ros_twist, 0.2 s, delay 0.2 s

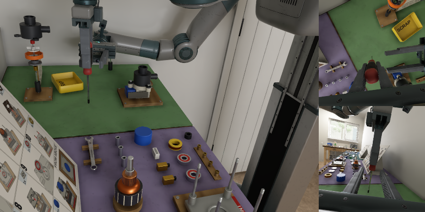R 655 -153 152, 26 97 0, 97 -26 0, 50. L 672 -94 179, -1 0 -100, -25 -97 0, 29. Base. Camera 734 712 484, -31 -82 -48, -95 30 10

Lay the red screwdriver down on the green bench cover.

right_twist: {linear: {x: 0.023, y: 0.079, z: 0.001}, angular: {x: 0.00, y: 0.00, z: 0.00}}
right_gripper: {position: 0.050}
left_twist: {linear: {x: 0.000, y: 0.000, z: 0.000}, angular: {x: 0.00, y: 0.00, z: 0.00}}
left_gripper: {position: 0.001}
cmd_vel: {linear: {x: 0.000, y: 0.000}, angular: {z: 0.00}}
